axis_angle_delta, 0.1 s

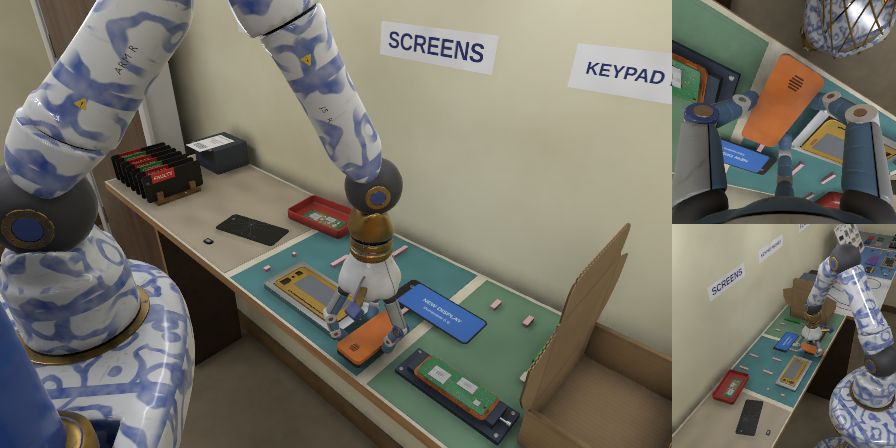R 95 -385 855, 0 0 -100, 79 61 0, 62, tips 0 -40 147, 32 21 146, -32 21 146. Base. Camera -416 -290 1360, 85 -8 -51, -10 -100 -1

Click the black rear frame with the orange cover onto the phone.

position: -0.3 -0.4 1.3; rotation: 0.00 0.00 -1.00 2.5; gripper: 4.7; thumb: 0.0 0.8 -0.2; index: -0.4 -0.6 -0.1; middle: 0.4 -0.4 -0.1
base: 0.0 0.0 0.0
